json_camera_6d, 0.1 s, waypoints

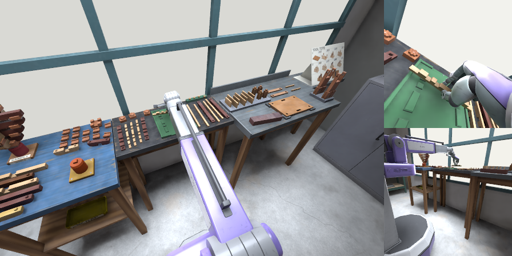R -149 -111 1006, -5 59 80, -23 -79 57, 7, tips 15 36 122, 23 58 122, 6 59 122, -8 28 66, -17 31 57. Base. Camera 1487, 0 -73 -68
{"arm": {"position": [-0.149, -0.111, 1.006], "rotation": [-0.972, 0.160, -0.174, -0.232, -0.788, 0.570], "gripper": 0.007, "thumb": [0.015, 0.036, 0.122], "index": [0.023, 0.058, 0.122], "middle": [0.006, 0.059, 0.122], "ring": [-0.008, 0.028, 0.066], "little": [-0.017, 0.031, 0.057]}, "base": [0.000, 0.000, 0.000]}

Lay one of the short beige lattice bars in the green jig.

{"arm": {"position": [-0.141, -0.121, 1.031], "rotation": [-0.913, 0.300, -0.276, -0.403, -0.764, 0.503], "gripper": 0.000, "thumb": [0.016, 0.047, 0.118], "index": [0.023, 0.054, 0.121], "middle": [0.006, 0.053, 0.120], "ring": [-0.008, 0.028, 0.065], "little": [-0.016, 0.030, 0.058]}, "base": [0.000, -0.001, 0.000]}
